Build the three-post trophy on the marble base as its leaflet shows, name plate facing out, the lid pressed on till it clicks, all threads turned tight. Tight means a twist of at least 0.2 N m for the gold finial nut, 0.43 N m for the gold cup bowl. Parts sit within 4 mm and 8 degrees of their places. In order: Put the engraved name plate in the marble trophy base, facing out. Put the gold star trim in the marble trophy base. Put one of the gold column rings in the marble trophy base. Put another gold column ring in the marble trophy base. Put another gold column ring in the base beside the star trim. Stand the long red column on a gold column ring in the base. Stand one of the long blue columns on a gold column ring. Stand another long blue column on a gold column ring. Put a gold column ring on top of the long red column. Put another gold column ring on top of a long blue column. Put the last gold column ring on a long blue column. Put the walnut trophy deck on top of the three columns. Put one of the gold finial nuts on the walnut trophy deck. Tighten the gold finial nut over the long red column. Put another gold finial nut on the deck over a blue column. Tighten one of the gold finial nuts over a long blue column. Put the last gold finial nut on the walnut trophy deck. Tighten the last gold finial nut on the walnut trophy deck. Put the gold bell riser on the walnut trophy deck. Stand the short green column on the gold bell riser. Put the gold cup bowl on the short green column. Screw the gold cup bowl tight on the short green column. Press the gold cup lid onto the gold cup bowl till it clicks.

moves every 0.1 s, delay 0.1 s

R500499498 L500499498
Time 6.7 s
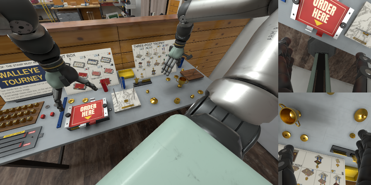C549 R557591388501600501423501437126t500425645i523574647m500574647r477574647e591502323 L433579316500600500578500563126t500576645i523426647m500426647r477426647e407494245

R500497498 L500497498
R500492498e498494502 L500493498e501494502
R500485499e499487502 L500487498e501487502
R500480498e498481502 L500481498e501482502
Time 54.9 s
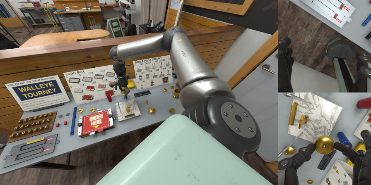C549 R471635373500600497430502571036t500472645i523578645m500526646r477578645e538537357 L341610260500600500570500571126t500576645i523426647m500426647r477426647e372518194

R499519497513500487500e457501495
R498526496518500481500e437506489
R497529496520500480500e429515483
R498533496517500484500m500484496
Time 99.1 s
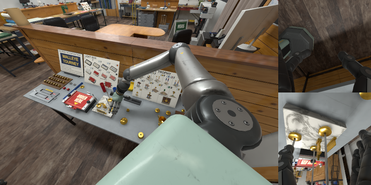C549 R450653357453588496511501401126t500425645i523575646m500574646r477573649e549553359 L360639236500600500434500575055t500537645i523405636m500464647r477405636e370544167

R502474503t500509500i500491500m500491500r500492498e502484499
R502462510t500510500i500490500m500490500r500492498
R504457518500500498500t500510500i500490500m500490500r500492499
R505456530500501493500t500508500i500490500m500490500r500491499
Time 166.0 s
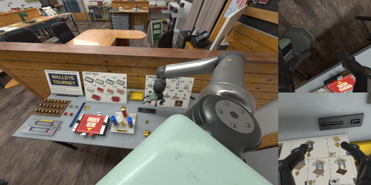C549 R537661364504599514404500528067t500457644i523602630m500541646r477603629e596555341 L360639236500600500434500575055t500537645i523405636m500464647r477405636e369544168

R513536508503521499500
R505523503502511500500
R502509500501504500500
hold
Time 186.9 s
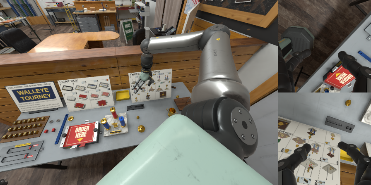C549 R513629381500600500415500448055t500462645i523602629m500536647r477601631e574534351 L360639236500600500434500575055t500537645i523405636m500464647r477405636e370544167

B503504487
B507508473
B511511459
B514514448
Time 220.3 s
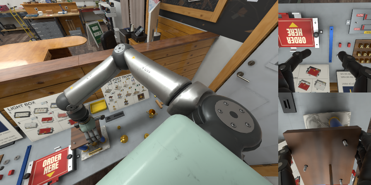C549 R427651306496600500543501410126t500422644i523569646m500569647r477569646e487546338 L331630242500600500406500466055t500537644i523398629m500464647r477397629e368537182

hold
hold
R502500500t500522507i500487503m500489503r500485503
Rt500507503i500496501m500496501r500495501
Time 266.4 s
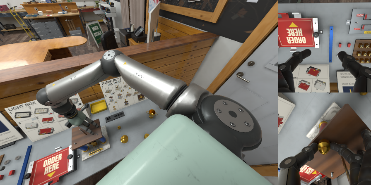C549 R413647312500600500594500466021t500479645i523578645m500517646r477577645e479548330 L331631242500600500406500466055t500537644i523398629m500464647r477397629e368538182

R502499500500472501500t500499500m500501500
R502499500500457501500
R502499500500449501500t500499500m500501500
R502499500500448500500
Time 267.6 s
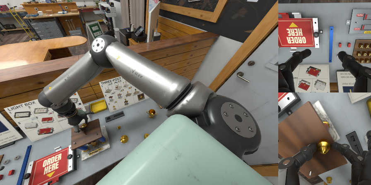C549 R412646312499600500497500600030t500475645i523589639m500522647r477588640e476534324 L331630242500600500406500466055t500537644i523398629m500464647r477397629e368537181

Ri500509493r500510493
Ri500506495r500508494
Rt500502500i500503497m500498500
Rt500506500m500495500
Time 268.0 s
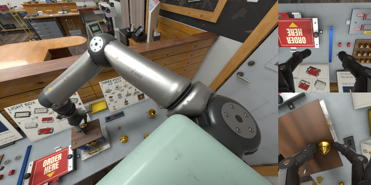C549 R412646312500600500488500599030t500475645i523601631m500523647r477601631e476533324 L331630242500600500406500466055t500537645i523398629m500464647r477397629e368537182

Ri500501499
Rt500503500m500495500
Rt500502499m500499499
Rt500506498i500499501m500493498r500499501
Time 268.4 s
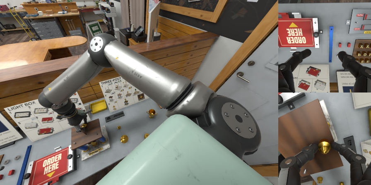C549 R412646312500600500488500599024t500478645i523602629m500520647r477603629e476533324 L331630242500600500406500466055t500537644i523398629m500464647r477397629e368537182

Rt500510496i500496503m500487495r500496504
Rt500512496i500494505m500483494r500492506
R501499500500504500500i500494505r500493506
R502498500500523500500i500494505r500494505
R502498500500543500500t500512496i500494505r500493505
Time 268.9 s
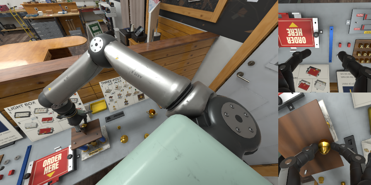C549 R412646312500600500496500600021t500479645i523597634m500518646r477596635e476534324 L331630242500600500406500466055t500537644i523398629m500464647r477397629e368537182

R502499500500551499500i500493504
R502499500500553499500i500493504
R502499500500553500500i500493504r500495503
R503498500500553500500i500494504r500495503
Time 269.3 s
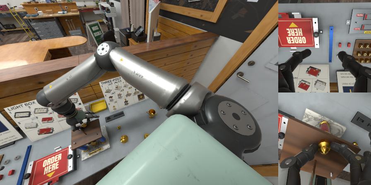C549 R412646312500600500566500575021t500479645i523589639m500518646r477589640e477540327 L331630242500600500406500466055t500537645i523398629m500464647r477397629e368537182

R503498500500554500500
R503499500500553499500i500494503r500496502
R503499500500553499500i500493503e498508498
R503498500500549500500e497501497
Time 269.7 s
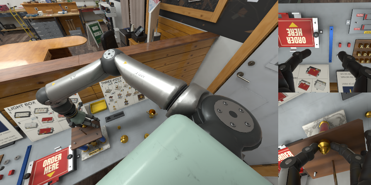C549 R413646312500600500600500503021t500479645i523582643m500518646r477584643e479547330 L331630242500600500406500466055t500537645i523398629m500464647r477397629e368537181

R503498500500530500500r500497501 Le499499505
R503499500500511500500e498500498
Rr500497501
Rr500497501
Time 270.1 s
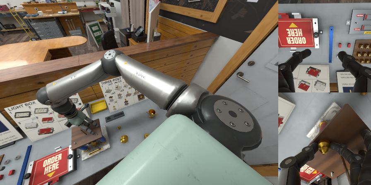C549 R413647312500600500594500466021t500479645i523578645m500518646r477580644e479548330 L331631242500600500406500466055t500537644i523398629m500464647r477397629e368538182

R502499500500500500500
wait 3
R502499500500500500500
hold
hold
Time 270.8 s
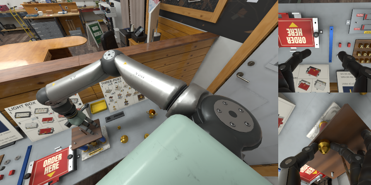C549 R412647312500600500594500465021t500479645i523578645m500518646r477578645e479548330 L331631242500600500406500466055t500537645i523398629m500464647r477397629e368538182

hold
R502499500500499500500t500511496m500486495
R502499500500494500500t500505498m500493498
R503499500500487500500t500499500m500499500
R503499500500472501500m500501500
R503499500500457501500
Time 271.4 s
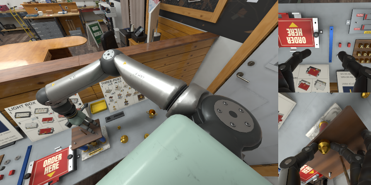C549 R412647312500600500597500475022t500478645i523578645m500518646r477578645e478547330 L331631242500600500406500466055t500537644i523398629m500464647r477397629e368538182

R502499499500449501500t500499500m500501500
R502499499500449500500i500502499m500502500r500502499
R501499500500449500500t500498500m500503500
R501499500500449501500
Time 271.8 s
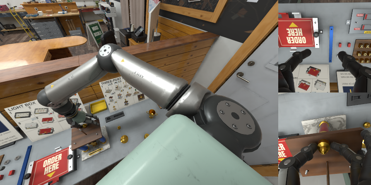C549 R413647312500600500585500552027t500476645i523579644m500520646r477578645e477540327 L331631242500600500406500466055t500537644i523398629m500464647r477397629e368538181

R501499500500448501500
R502499500500449501500i500509495m500501500r500510495e496493493
R502499500500450501500i500512493m500501500r500516491
R501499501500453500500t500500499i500517490m500501500r500516490
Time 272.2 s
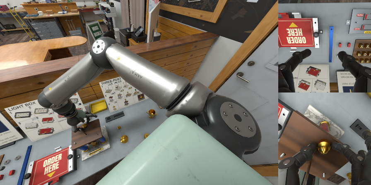C549 R412647312500600500524500597030t500475646i523583642m500522646r477584642e476535324 L331631242500600500406500466055t500537644i523398629m500464647r477397629e368538182

R501499500500470500500i500512493r500512491
Ri500508495r500509493
Ri500506495
Rr500504497
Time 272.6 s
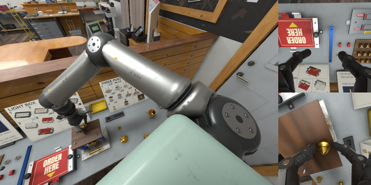C549 R412647312500600500487500599031t500475645i523598633m500523647r477600631e475532322 L331631242500600500406500466055t500537644i523398629m500464647r477397629e368538182

Rt500501500i500504497m500498500
Rt500505500m500495500r500501499
Rt500508500
Rt500501500m500495500
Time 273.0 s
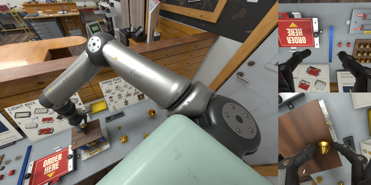C549 R412647312500600500488500599028t500476645i523602629m500521647r477602629e475533322 L331631242500600500406500466055t500537644i523398629m500464647r477397629e368538182

Rt500498500m500495500
Rt500503499i500499501m500494498r500499501
R502499500t500509498i500496504m500489496r500495504
Rt500512497i500494505m500488495r500494505
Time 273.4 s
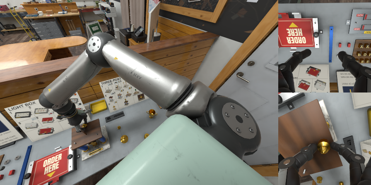C549 R412647312500600500488500599024t500476645i523602629m500518647r477602629e475532322 L331631242500600500406500466055t500537644i523398629m500464647r477397629e368538182

R502499499500503500500i500493506r500494505
R502499499500522500500i500492506m500487495r500494505
R502499500500543500500i500494504m500486495r500494505
R502499500500552500500t500510496m500484494r500493505
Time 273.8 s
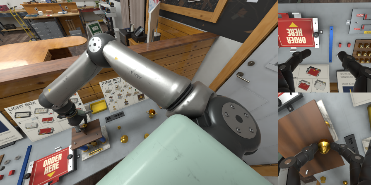C549 R412647312500600500511500599022t500479645i523593637m500518647r477595635e476535325 L331631242500600500406500466055t500537645i523398629m500464647r477397629e368538182

R503499500500554500500t500511496i500495503m500483493r500493504
R503499500500553500500i500494504r500494504
R502499500500554500500i500494504m500484494r500493504
R502499499500554499500r500493504
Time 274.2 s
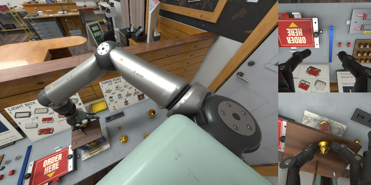C549 R413647312500600500573500568021t500478645i523588641m500517646r477588640e477541328 L331631242500600500406500466055t500537645i523398629m500464647r477397629e368538182

R502499499500554499500i500499501r500496502
R502499499500553500500r500497501
R502499500500549500500i500502499r500497501e499505499
R502498500500530500500i500504498r500497501
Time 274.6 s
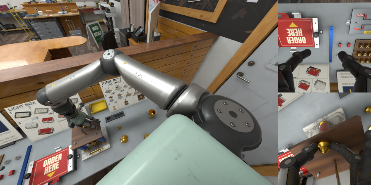C549 R413647312500600500599500484021t500478645i523585642m500517646r477581644e479548330 L331631242500600500406500466055t500537645i523398629m500464647r477397629e368538182

R503498500500511500500r500497501
R503499500500502500500
hold
Rt500509497i500502499m500488496
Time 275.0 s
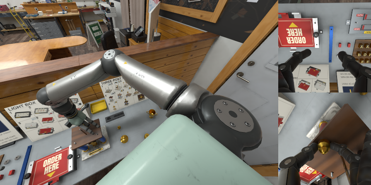C549 R413647312500600500594500466021t500478645i523587642m500517646r477578645e479548330 L331631242500600500406500466055t500537644i523398629m500464647r477397629e368537182

R502498500500495500500t500503499i500501500m500496499
R502498500500487500500t500499500m500501500r500501500
R502499500500471500500i500499501
R502499500500456501500t500499500m500501500
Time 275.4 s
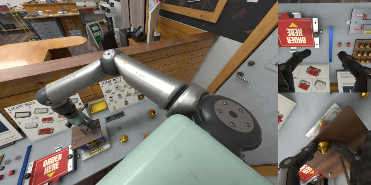C549 R413647312500600500598500480024t500477645i523587642m500519647r477579645e478546329 L331631242500600500406500466055t500537644i523398629m500464647r477397629e368537182

R502499499500449501500t500499500m500501500
R502499499500449500500t500498500m500503500
R501499500500449500500t500497500
R501499501500449501500m500502500
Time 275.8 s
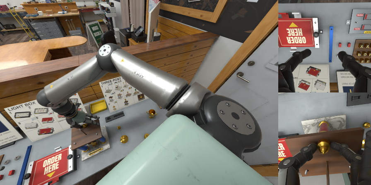C549 R413647312500600500585500553028t500475645i523586642m500520647r477579645e477540326 L331631242500600500406500466055t500537644i523398629m500464647r477397629e368538181

R502499500500448501500t500499500i500506496m500502500r500509495
R502499500500450501500t500501500i500509494r500514492e496492493
R501499500500450500500r500516491e497499496
R501499500500453500500i500506496r500515490
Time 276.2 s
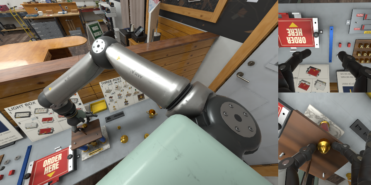C549 R412647312500600500523500597031t500474645i523592638m500523647r477588640e476536324 L331631242500600500406500466055t500537644i523398629m500464647r477397629e368538182

R501499500500470500500i500504497r500510492
Ri500505496r500506494
Ri500506495r500503497
Rr500502498
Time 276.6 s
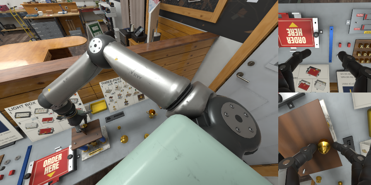C549 R412647312500600500486500599031t500475645i523597634m500523647r477598633e475534323 L331631242500600500406500466055t500537644i523398629m500464647r477397629e368538182

Rt500502500i500504496m500498500r500505496
Rt500506500m500495500
Rm500495500
Rt500501500m500495500
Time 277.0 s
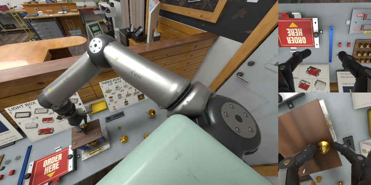C549 R412647312500600500487500599028t500476645i523600632m500521647r477600632e475534323 L331631242500600500406500466055t500537644i523398629m500464647r477397629e368538182

Rt500502499m500499499
Rt500506498i500503497m500493497r500500499
Rt500510497i500500499m500487495r500497502
Rt500513496i500497503m500483494r500494505
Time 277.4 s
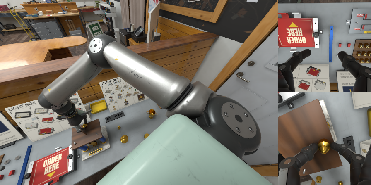C549 R412647312500600500487500599023t500478645i523597634m500518646r477599633e475534323 L331631242500600500406500466055t500537645i523398629m500464647r477397629e368538182

R502499500500504501500i500495504r500494505
R502499500500522501500i500495503m500485495r500495504
R502499500499543500500i500495503r500496503
R502499500499552500500i500496503
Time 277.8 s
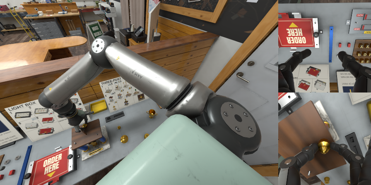C549 R412647312500600500510500599022t500479645i523592638m500518646r477592638e476535325 L331631242500600500406500466055t500537645i523398629m500464647r477397629e368538182

R502499500500554499500i500493504
R502499500500554499500
R503499500500554500500i500497502m500485494r500499501
R503499500500553500500i500497501
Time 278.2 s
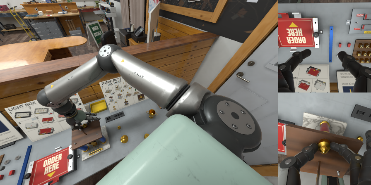C549 R413647312500600500580500560022t500479645i523584642m500518646r477590639e478543328 L331631242500600500406500466055t500537645i523398629m500464647r477397629e368538182

R503499500500554499500
R502499500500554499500e498509499
R502499499500550500500i500496502e498501498
R503499499500530500500
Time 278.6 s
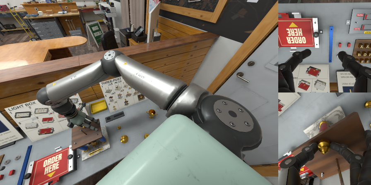C549 R413647312500600500599500483021t500479645i523582643m500518646r477589640e479548330 L331631242500600500406500466055t500537644i523398629m500464647r477397629e368538182

R503499500500510500500
hold
hold
R503499500500494500500t500506498m500492497
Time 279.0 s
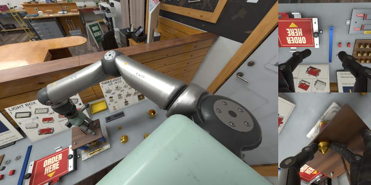C549 R413647312500600500594500466021t500479645i523579645m500518646r477589640e479549330 L331631242500600500406500466055t500537645i523398629m500464647r477397629e368538182

R503499500500487500500t500501500m500499500
R502499500500471500500t500499500m500501500
R502499500500455500500
R502499499500448501500t500499500m500501500
